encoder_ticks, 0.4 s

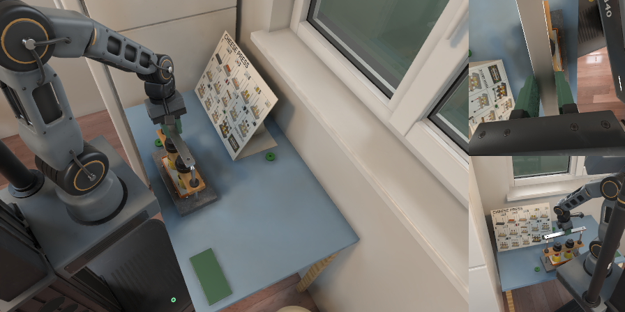R joints -12 -1 139 -18 50 128, 324 11 282, -6 -25 -97, -97 24 0, 26. Torso joints 572. Base. Camera 44 -526 965, 42 41 -81, 74 -68 3
1913,2034,3633,1848,2615,3505,26,572,0,0,2048

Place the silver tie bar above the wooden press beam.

1918,2057,3623,1843,2601,3506,0,572,0,0,2048
